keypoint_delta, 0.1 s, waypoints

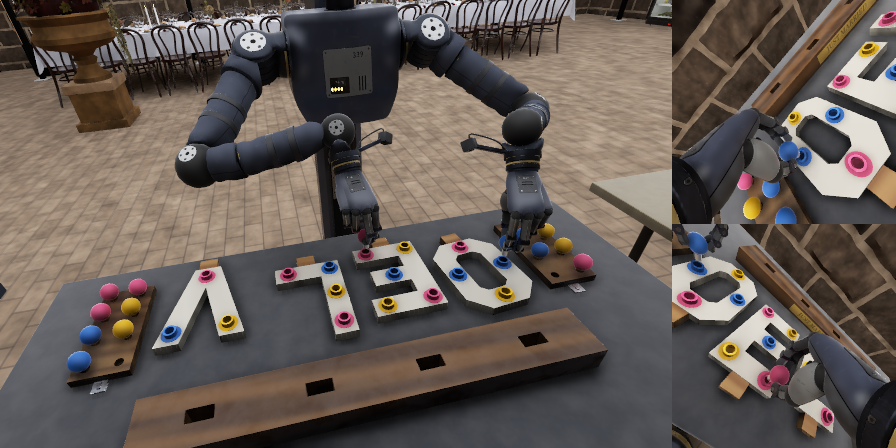R 35 471 638, 0 100 0, 32 0 -95, 26, tips 15 26 125, 24 67 125, 6 67 125, -10 41 61, -22 40 55. L 323 469 590, 0 100 -1, 10 1 100, 26, tips 15 -25 125, 24 -66 126, 6 -67 125, -10 -42 59, -22 -41 53. Base. Camera 553, -3 57 82, 100 6 0

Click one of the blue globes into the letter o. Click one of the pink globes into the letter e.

R500500500504500486494500516t501508498i499496499m500497499r500500499l501501499 L500500499499499485502500516t500496499i500503499m500502499r500501501l501500502 B500500500
